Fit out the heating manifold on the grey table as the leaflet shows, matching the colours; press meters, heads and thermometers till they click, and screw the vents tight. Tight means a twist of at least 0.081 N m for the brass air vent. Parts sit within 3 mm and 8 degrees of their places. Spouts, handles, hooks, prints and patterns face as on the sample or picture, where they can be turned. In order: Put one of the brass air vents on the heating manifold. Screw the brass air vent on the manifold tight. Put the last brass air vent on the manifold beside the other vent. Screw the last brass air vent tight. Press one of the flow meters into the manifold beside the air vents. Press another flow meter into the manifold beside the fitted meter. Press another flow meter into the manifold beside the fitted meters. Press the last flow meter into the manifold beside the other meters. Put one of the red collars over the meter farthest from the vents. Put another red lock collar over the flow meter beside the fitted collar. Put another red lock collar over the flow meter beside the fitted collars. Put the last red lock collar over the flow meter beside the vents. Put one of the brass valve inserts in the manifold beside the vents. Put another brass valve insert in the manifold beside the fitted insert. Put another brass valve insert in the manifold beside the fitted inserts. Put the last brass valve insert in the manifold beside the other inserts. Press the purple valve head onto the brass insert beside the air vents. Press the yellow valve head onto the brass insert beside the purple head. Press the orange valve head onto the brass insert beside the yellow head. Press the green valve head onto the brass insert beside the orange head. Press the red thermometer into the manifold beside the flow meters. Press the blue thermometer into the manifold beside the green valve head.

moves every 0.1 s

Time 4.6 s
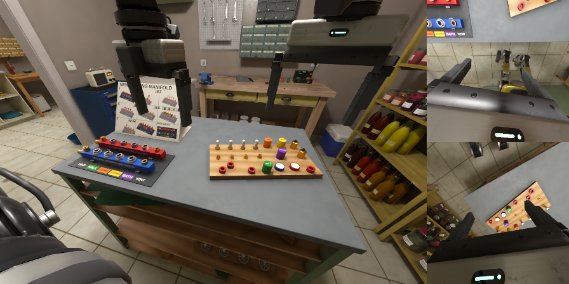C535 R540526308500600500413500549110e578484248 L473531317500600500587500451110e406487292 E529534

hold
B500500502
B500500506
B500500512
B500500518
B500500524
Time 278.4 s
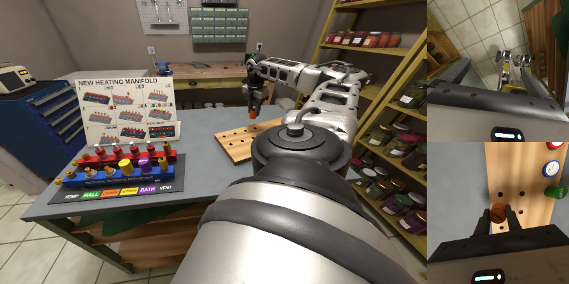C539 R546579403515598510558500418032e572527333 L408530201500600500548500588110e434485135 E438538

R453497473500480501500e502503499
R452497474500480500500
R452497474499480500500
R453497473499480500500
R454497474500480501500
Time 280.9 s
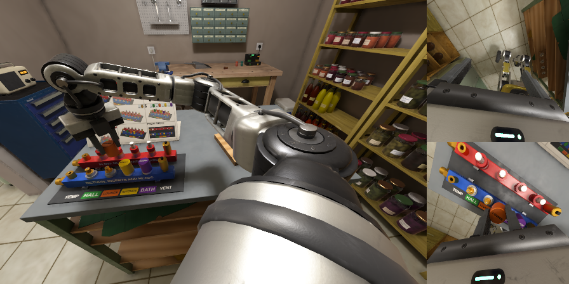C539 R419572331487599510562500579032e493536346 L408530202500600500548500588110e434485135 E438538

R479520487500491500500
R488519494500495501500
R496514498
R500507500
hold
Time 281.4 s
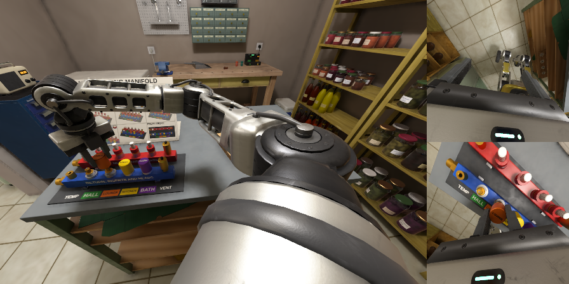C539 R413580328485598509554500584032e488539344 L408530201500600500548500588110e434485135 E438538

hold
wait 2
R500501501
R500503501
R500508501
R499511500
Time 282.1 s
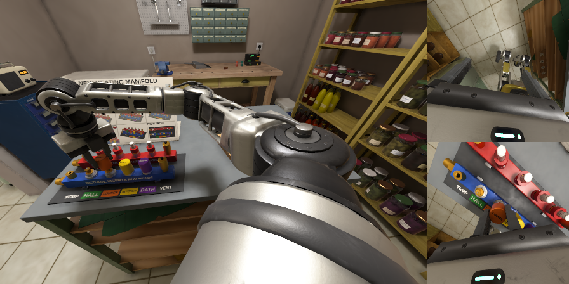C539 R413582328486599509554500584032e488540344 L408530201500600500548500588110e434485135 E438538

R499511500
R499511500
R500512500
R500512500
R500512500
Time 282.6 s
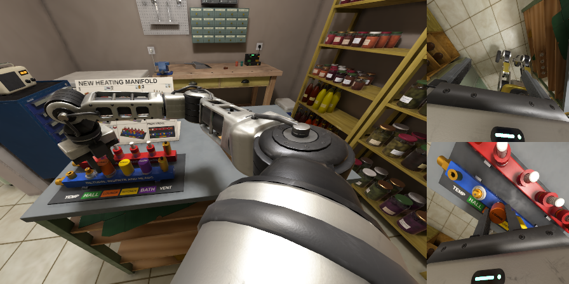C539 R412587328485598509554500584032e489542344 L408530202500600500548500588110e433485135 E438538

R500516500
R499520501
R499524501
hold
hold
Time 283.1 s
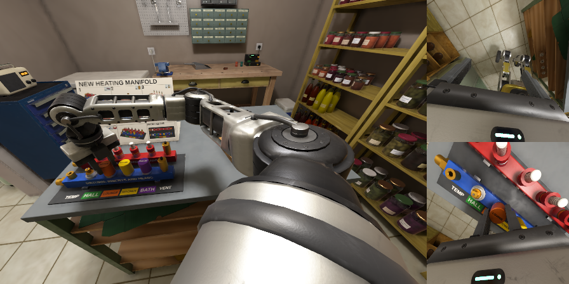C539 R412589329485598510554500584032e488543344 L408530202500600500548500588110e433486135 E438538

hold
R499520501
R499519501
R500515501
R500510500
R500504500
R500500500
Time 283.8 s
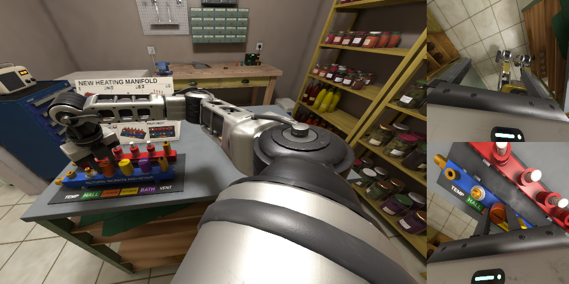C539 R412589328485598510554500584032e489543344 L408530201500600500548500588110e434485135 E438538

R500499500
hold
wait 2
R500500500500500499512
hold
hold
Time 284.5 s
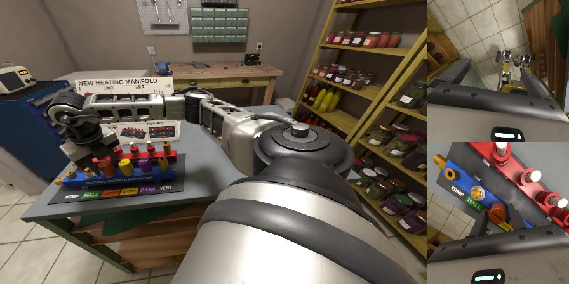C539 R412589328486598510554500584044e489543344 L408530202500600500548500588110e434485135 E438538

hold
R500499500
R500492500
R501484500
R503475500
R507470502499499500503
